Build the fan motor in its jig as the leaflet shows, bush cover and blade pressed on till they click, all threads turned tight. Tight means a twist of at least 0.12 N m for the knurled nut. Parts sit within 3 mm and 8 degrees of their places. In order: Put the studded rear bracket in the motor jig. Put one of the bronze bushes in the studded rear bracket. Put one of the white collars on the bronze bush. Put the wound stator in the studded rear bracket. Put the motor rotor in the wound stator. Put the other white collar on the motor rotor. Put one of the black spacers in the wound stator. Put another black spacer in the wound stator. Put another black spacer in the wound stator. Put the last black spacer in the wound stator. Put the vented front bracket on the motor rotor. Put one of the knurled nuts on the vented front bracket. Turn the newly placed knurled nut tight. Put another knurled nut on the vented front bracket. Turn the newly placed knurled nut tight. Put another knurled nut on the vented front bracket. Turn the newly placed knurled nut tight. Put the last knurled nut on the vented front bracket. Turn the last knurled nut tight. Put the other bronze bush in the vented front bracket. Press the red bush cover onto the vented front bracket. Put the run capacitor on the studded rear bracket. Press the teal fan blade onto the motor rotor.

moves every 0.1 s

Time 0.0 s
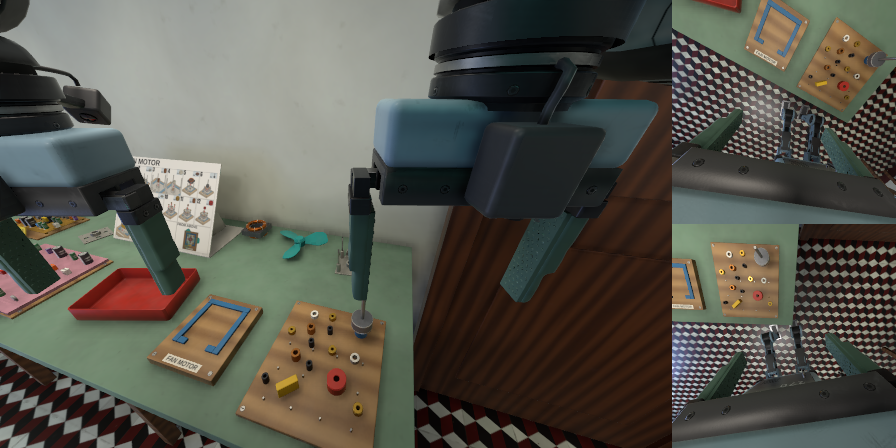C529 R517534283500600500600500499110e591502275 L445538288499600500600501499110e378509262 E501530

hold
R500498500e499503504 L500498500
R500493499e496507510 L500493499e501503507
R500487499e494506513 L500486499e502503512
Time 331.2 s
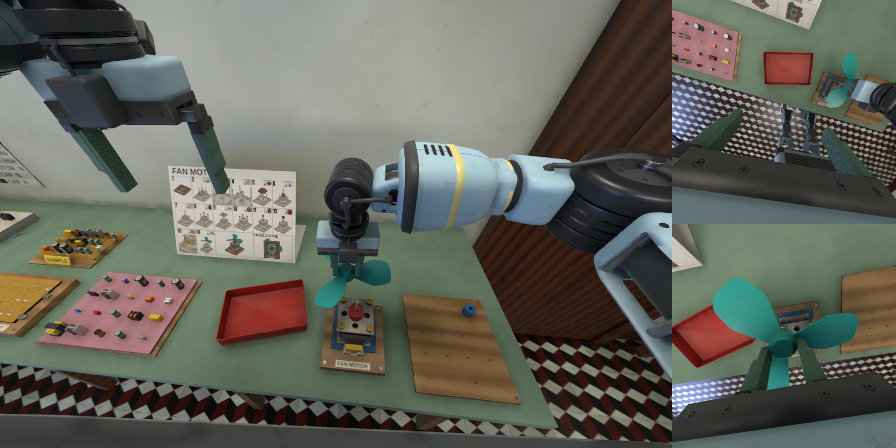C542 R502602325500600500600500497037e575539308 L447539310499600500600501497110e382520287 E502542

B462500470
B476500481
hold
hold
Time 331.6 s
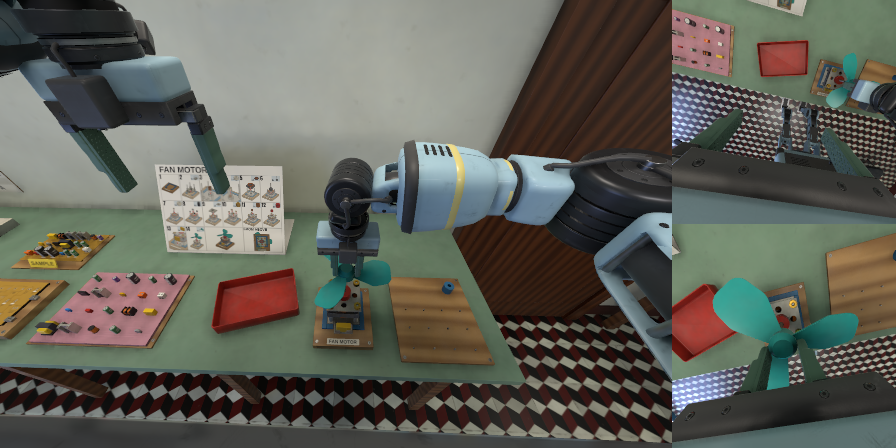C541 R502602325500600500600500497037e577539304 L447539310499600500600501497110e383520286 E502542

hold
hold
hold
hold
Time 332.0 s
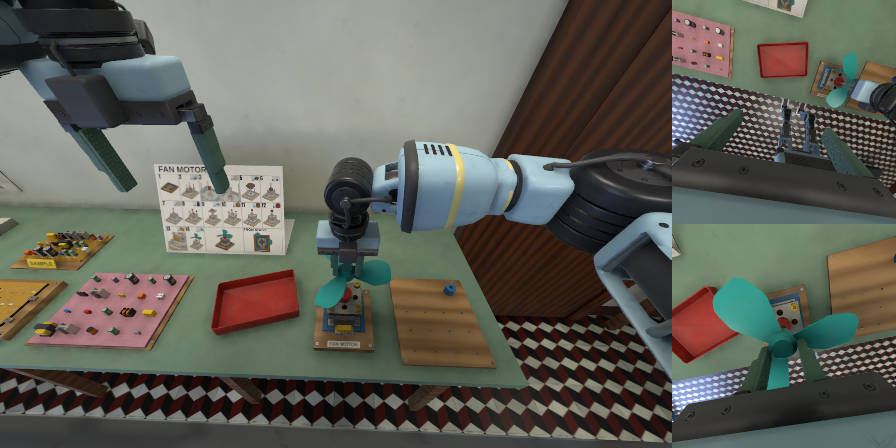C542 R502602324500600500600500497037e576539304 L447539310499600500600501497110e383520286 E502542

hold
hold
hold
hold
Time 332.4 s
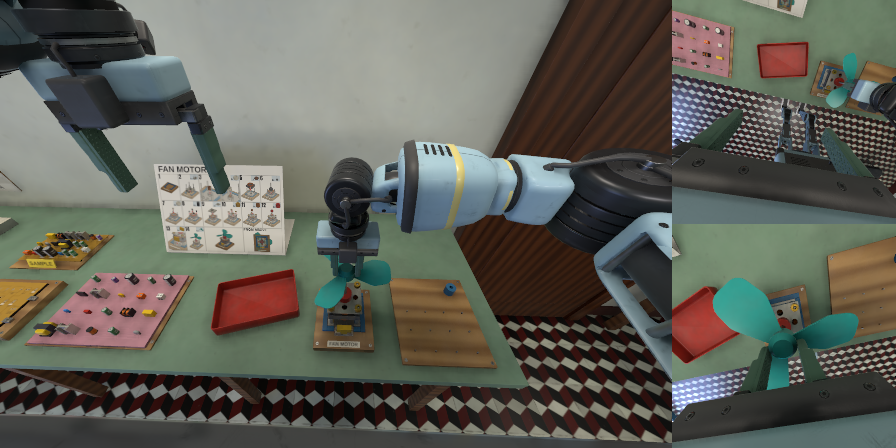C542 R502602324500600500600500497037e577539303 L447540310499600500600501497110e383520285 E502542

R500508498
R500516498
R500513499
R500505500
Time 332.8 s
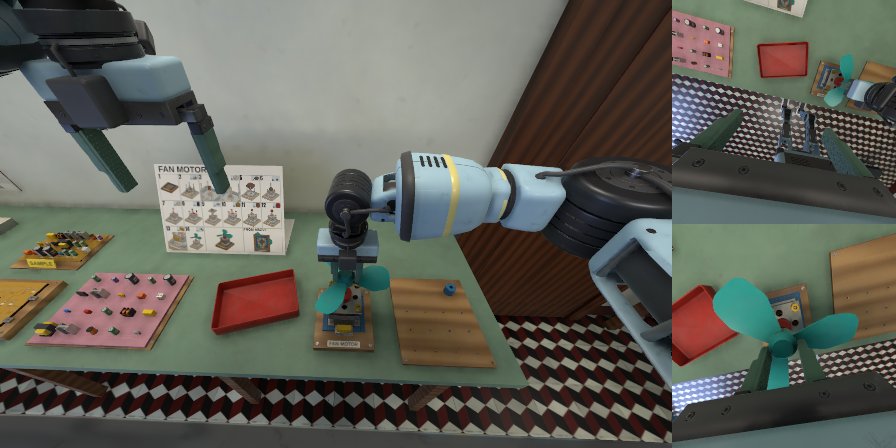C542 R502607324500600500600500497037e576541304 L447540310499600500600501497110e383520285 E502542

hold
hold
hold
hold
R500503500
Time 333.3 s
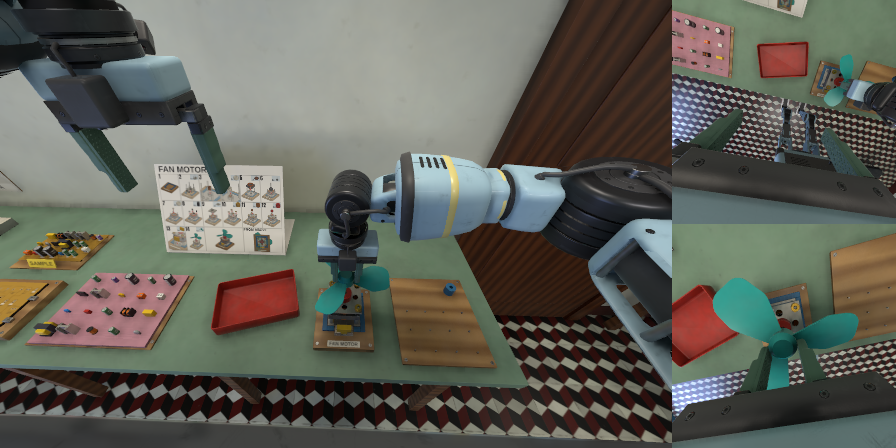C542 R502607324500600500600500497037e576541304 L447540310499600500600501497110e383520285 E502542

R500506500501499500500
R500506500
R500504500
R500505500
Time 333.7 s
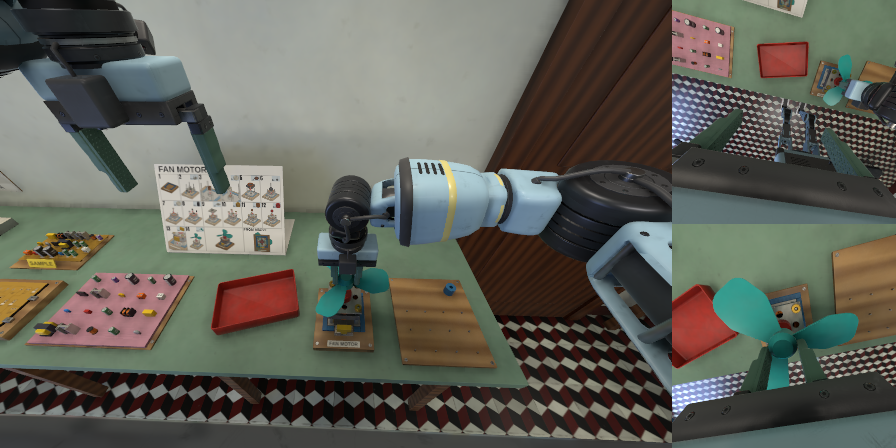C542 R502609324500600501600500497037e576543304 L447540310499600500600501497110e383520285 E502542

R500506500
R500504500
hold
hold
R500506500
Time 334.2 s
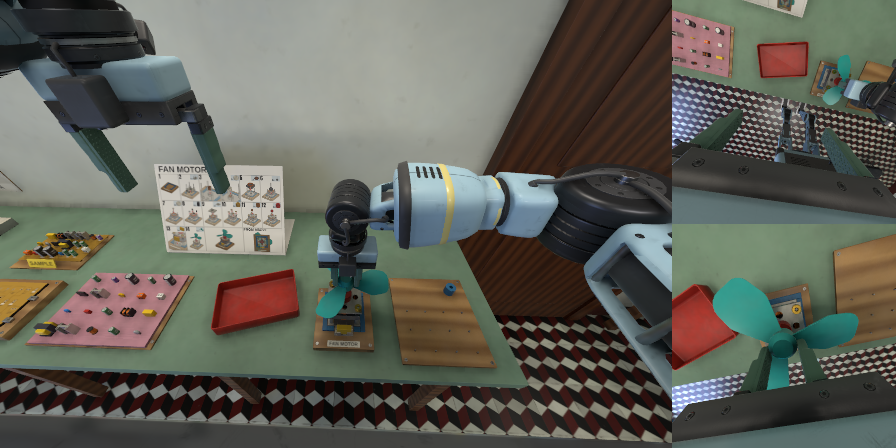C542 R502611324500600501600500497037e576543304 L447540310499600500600501497110e383520285 E502542

R500512500
R500514500
R500512500
R500513499
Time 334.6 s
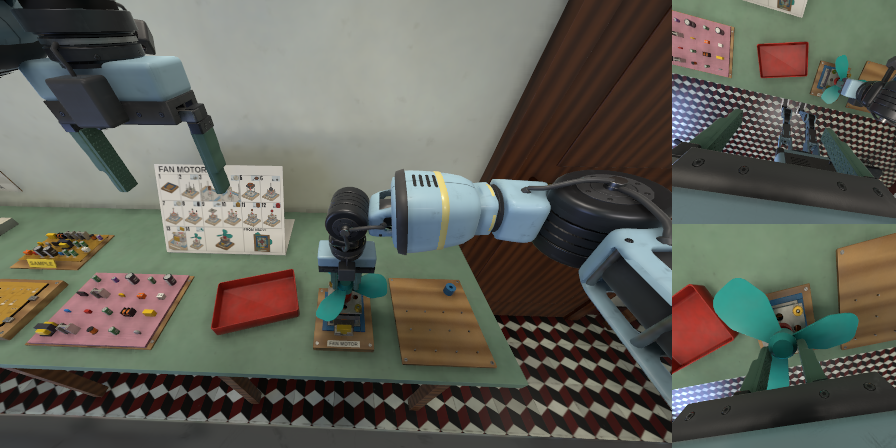C542 R502615324500600501600500497037e576546304 L447539310499600500600501497110e383520286 E502542

R500516500
R501518500
R501519499
R502519499
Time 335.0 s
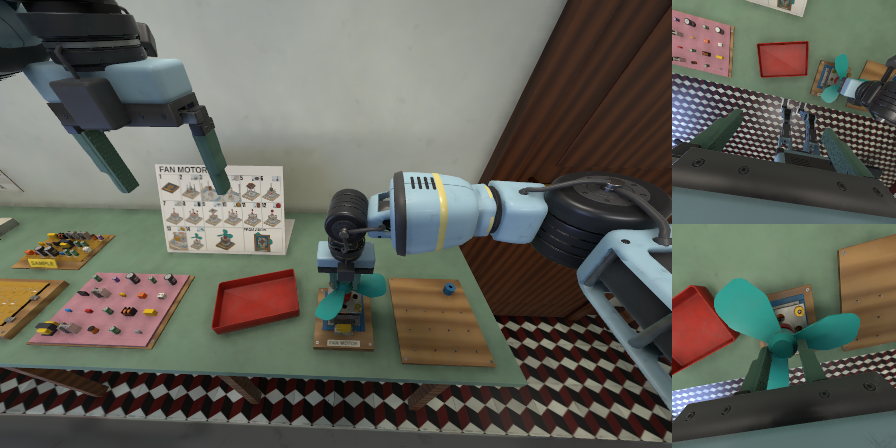C542 R502615325499600503600501497037e576546305 L447540311499600500600501497110e383520286 E502542

hold
hold
R502510499
R502503499
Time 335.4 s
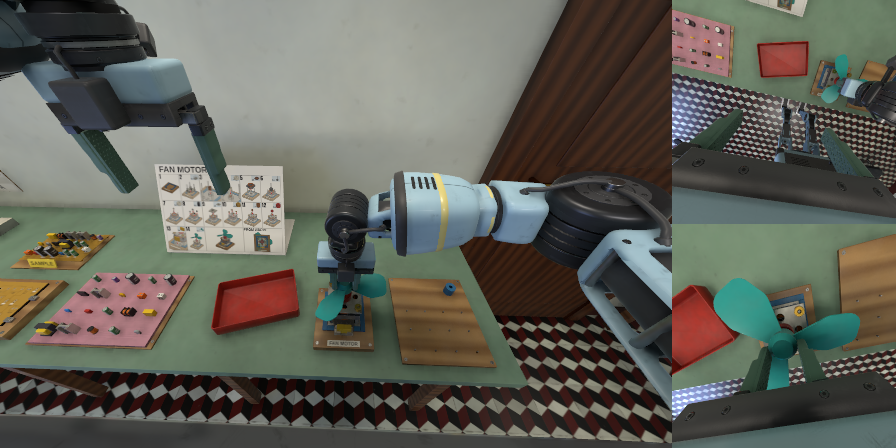C542 R502615324499600502600501497037e576546304 L447540310499600500600501497110e383520286 E502542

R502497499
R502493499
R501493499
hold
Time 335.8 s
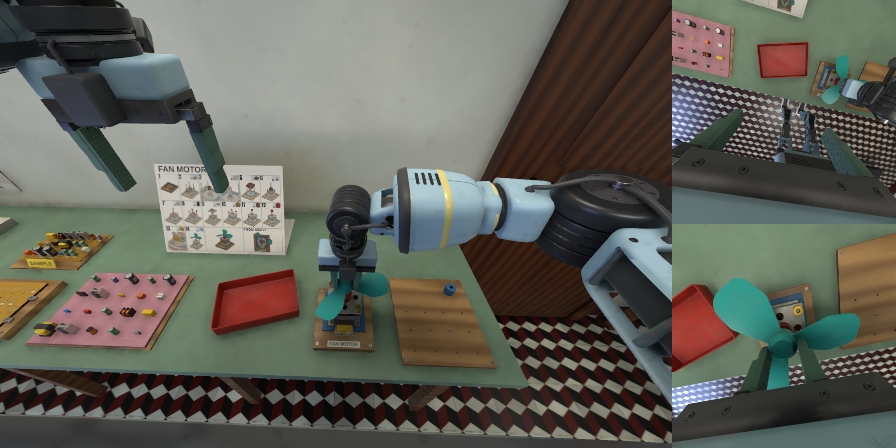C542 R502614324499600501600501497037e577545304 L447539310499600500600501497110e383519285 E502542

hold
hold
R500502500
R500505500
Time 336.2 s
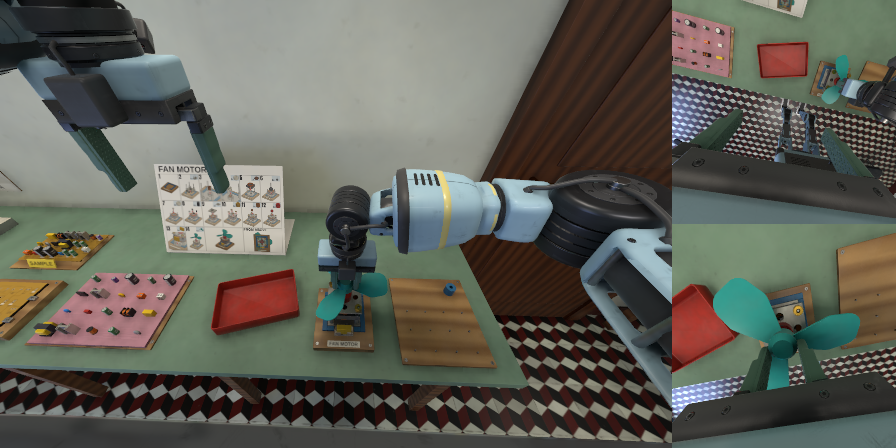C542 R502614324499600501600501497037e576546304 L447539310499600500600501497110e383520285 E502542

R501505499
hold
hold
hold
R500500500499500499511
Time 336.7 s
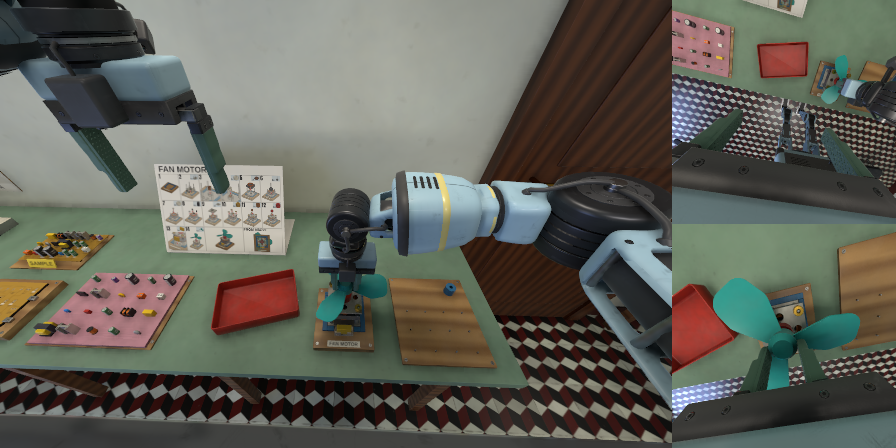C542 R502615324499600501600501497037e576546304 L447539310499600500600501497110e383520285 E502542

hold
hold
hold
R500494500
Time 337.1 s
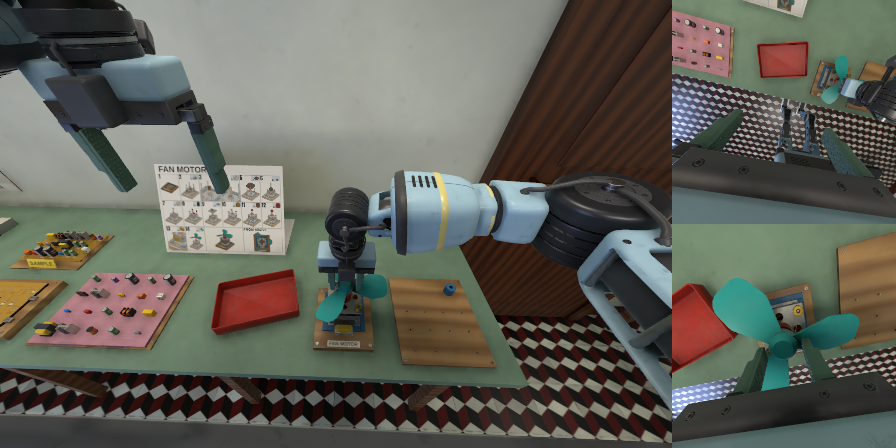C542 R502615324500600500600500497048e576546304 L447539310499600500600501497110e383520285 E502542

R500482500
R507470496
R518461489e522475493
R530460483500500500522
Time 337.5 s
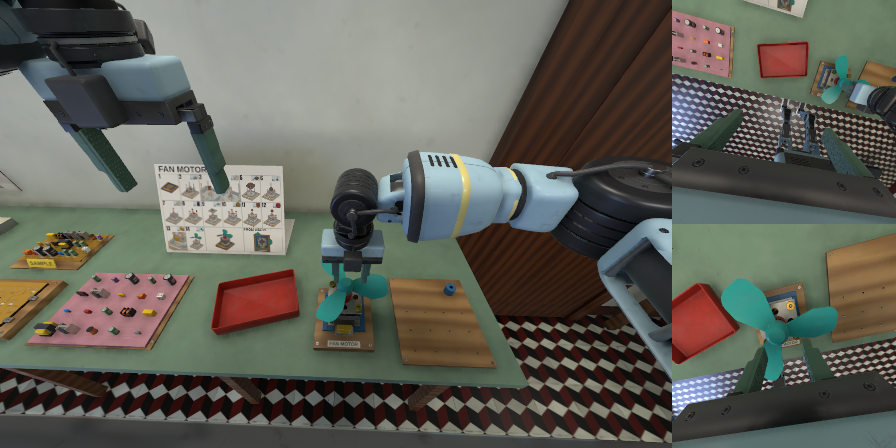C542 R506603322500600501600500497048e581539302 L447540310499600500600501497110e384520285 E502542

R538465478
R543474474
R546480473
R543491475
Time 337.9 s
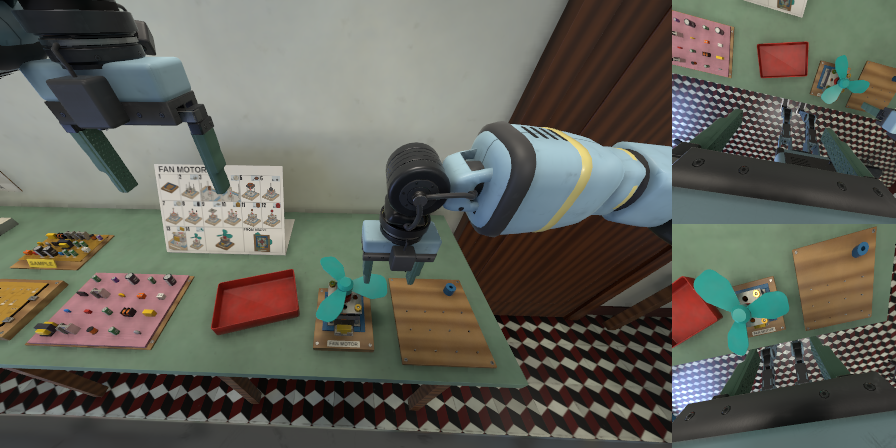C542 R524590311500600501600500497070e600532294 L447540310499600500600501497110e383520285 E502542

R534506479e533502480
R521511487
R508506495
R501502499500500500500
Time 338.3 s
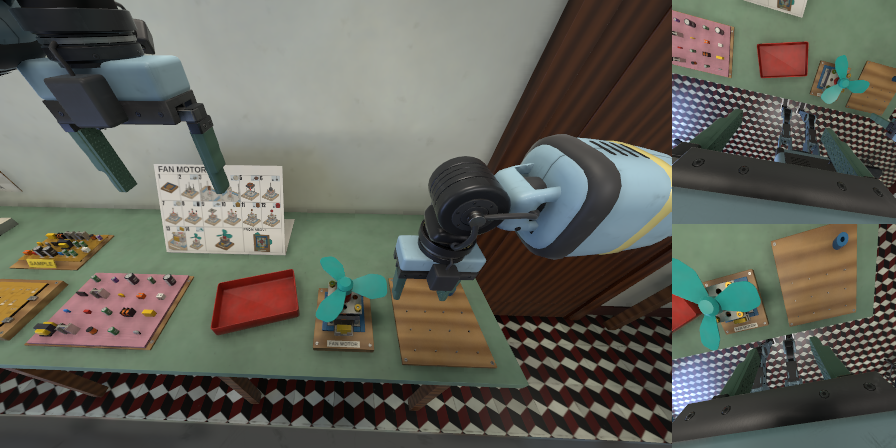C542 R534592305500600501600500497070e610533288 L447539310499600500600501497110e383520285 E502542

hold
hold
hold
hold
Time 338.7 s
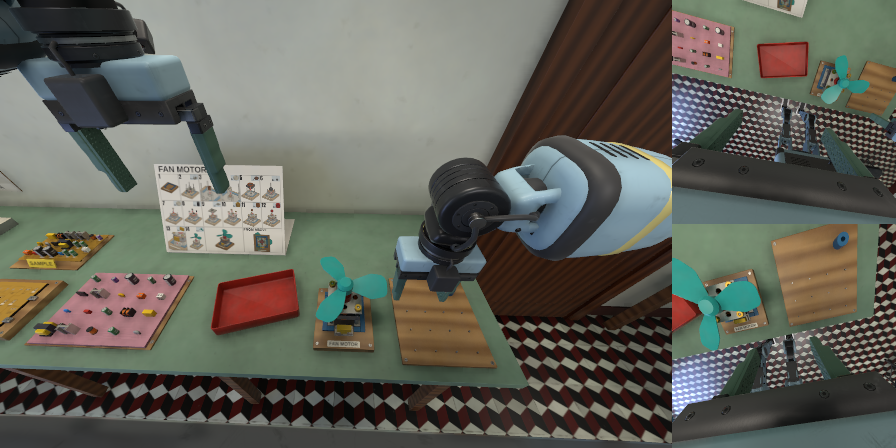C542 R534593305500600501600500497070e610533288 L447539310499600500600501497110e383520285 E502542

hold
hold
hold
hold
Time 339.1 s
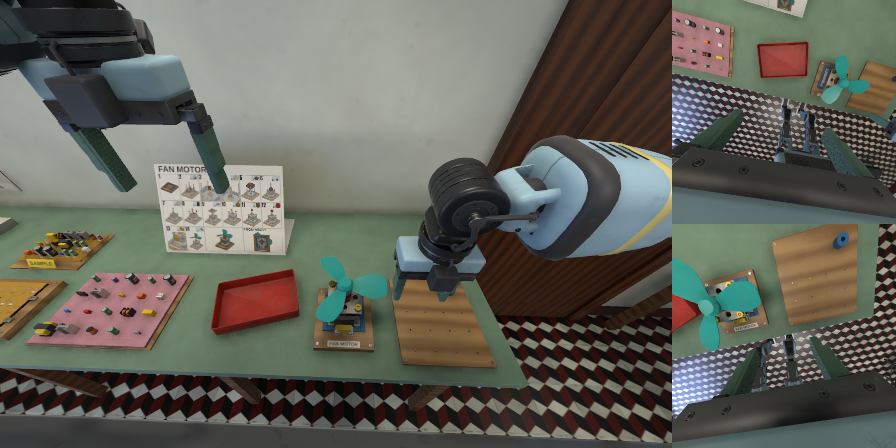C542 R534593305500600501600500497070e610533288 L447539310499600500600501497110e383520285 E502542

done
